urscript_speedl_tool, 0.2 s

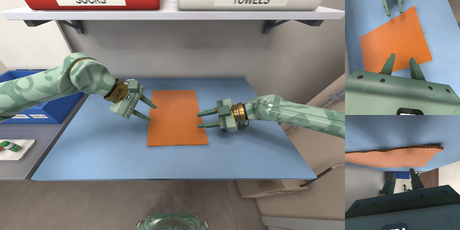R 113 368 281, -84 52 17, -6 22 -97, 39. L -82 316 278, 57 81 14, -41 42 -81, 39. Base. Head 0 50. Camera 1229, 0 77 64, 100 0 0

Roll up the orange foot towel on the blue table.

speedl(in_tool([-0.047, 0.061, -0.009, -0.27, -0.26, 0.50]), a=5) # right
rq_move(166) # right
speedl(in_tool([0.000, 0.000, 0.000, 0.00, 0.00, 0.00]), a=5) # left
rq_move(165) # left
set_base([0.000, 0.000, 0.00])
set_head([0.00, 0.00])
